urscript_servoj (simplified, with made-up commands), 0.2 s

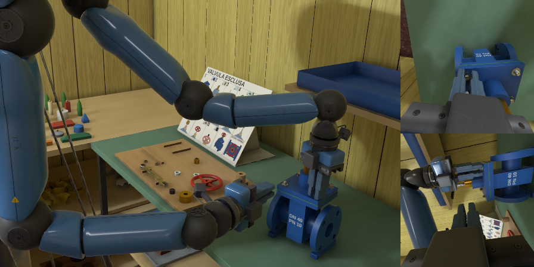R joints -7 -10 102 88 -40 2, 521 -16 1001, 68 73 0, 0 0 -100, 7. L joints -16 44 56 -2 -101 -132, 656 59 960, 0 3 -100, -53 84 3, 12. Torso joints 730. Base. Camera 373 -939 1497, 0 93 -37, 100 1 2
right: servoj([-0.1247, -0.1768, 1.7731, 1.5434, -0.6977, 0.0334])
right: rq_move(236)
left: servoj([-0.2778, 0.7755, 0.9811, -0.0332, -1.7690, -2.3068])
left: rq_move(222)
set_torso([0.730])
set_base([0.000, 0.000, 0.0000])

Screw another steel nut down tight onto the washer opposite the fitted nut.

right: rq_move(232)
left: servoj([-0.2775, 0.7756, 0.9796, -0.0325, -1.7666, -2.3256])
left: rq_move(182)
set_base([0.000, 0.000, -0.0002])
